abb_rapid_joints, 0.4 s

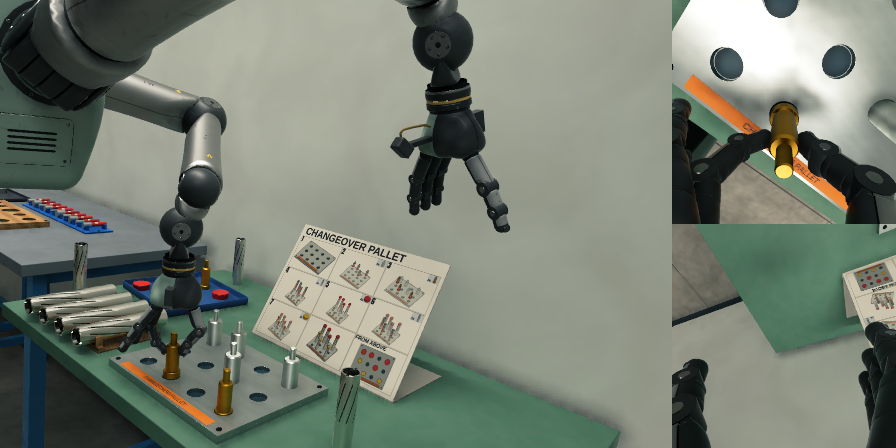R joints 144 64 -133 105 -74 10 37, 563 -426 425, 35 0 -94, 1 100 0, 126, tips 0 -75 145, 23 74 147, 0 74 147, -23 74 147. L joints 81 3 -119 113 -67 -20 -17, 304 -8 75, 1 1 -100, 82 -57 0, 17, tips 0 18 143, 23 -81 144, 0 -17 145, -23 -86 142. Torso joints 875. Base. Camera -30 -970 524, 56 81 -18, 83 -55 12
T_ROB_R: MoveAbsJ [143.5,64.0,-133.3,104.6,-73.9,10.1,37.0], vmax, fine, tool0;
T_ROB_R: g_MoveTo 126.1;
T_ROB_R: Set_thumb [0.0,-75.3,145.1];
T_ROB_R: Set_index [23.0,73.7,146.7];
T_ROB_R: Set_middle [0.0,73.7,146.7];
T_ROB_R: Set_ring [-23.0,73.7,146.7];
T_ROB_L: MoveAbsJ [80.7,2.6,-118.6,112.6,-66.9,-19.8,-16.6], vmax, fine, tool0;
T_ROB_L: g_MoveTo 17.3;
T_ROB_L: Set_thumb [0.0,18.5,143.4];
T_ROB_L: Set_index [23.0,-81.4,144.1];
T_ROB_L: Set_middle [0.0,-16.6,145.1];
T_ROB_L: Set_ring [-23.0,-86.5,141.6];
Set_torso [875.3];
Set_base [0.0,0.0,0.0];

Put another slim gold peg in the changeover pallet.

T_ROB_R: Set_index [23.0,73.6,146.8];
T_ROB_R: Set_middle [0.0,73.6,146.8];
T_ROB_L: MoveAbsJ [79.5,2.5,-119.6,111.2,-65.8,-20.8,-17.9], vmax, fine, tool0;
T_ROB_L: g_MoveTo 2.8;
T_ROB_L: Set_thumb [0.0,-7.7,129.9];
T_ROB_L: Set_index [23.0,-81.1,144.3];
T_ROB_L: Set_middle [0.0,22.7,121.1];
T_ROB_L: Set_ring [-23.0,-86.4,141.7];
Set_base [0.1,0.1,0.0];
